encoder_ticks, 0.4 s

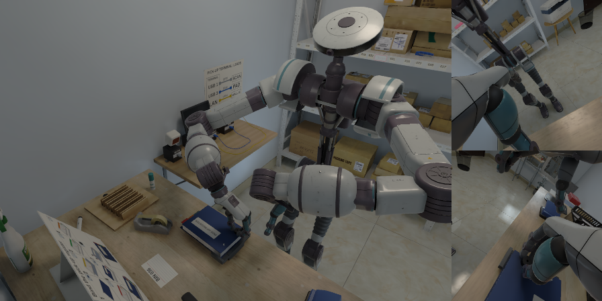R joints 64 42 -67 105 90 -67 -43, 567 -51 82, -2 -2 -100, -9 100 -1, 13, tips 16 42 152, 34 73 154, 8 77 154. L joints 97 36 -101 106 -59 91 69, 477 85 160, -1 0 -100, 100 3 -1, 119, tips 21 38 137, 30 -152 137, 6 -153 139. Torso joints 559. Base. Camera 1176 430 916, -63 -57 -52, -67 74 1
2778,2529,1287,3238,3068,1284,1562,13,16,42,152,34,73,154,8,77,154,3156,2458,895,3256,1373,3084,2835,119,21,38,137,30,-152,137,6,-153,139,559,0,0,2048

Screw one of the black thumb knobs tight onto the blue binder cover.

2684,2563,1348,3373,2719,1343,2112,0,27,68,142,31,62,149,8,62,147,3154,2456,894,3253,1373,3084,2834,119,22,37,136,30,-153,138,5,-154,139,559,0,0,2048
